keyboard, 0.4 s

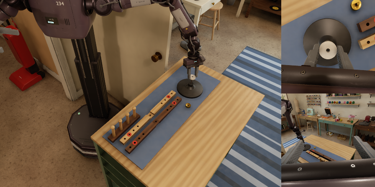R -499 496 712, 99 7 -9, -9 -5 -99, 110. L 322 963 1011, 9 96 -27, -95 0 -32, 37. Base. Camera 1087, 0 74 67, 100 0 0

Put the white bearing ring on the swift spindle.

L> d1 f11 s1 x37
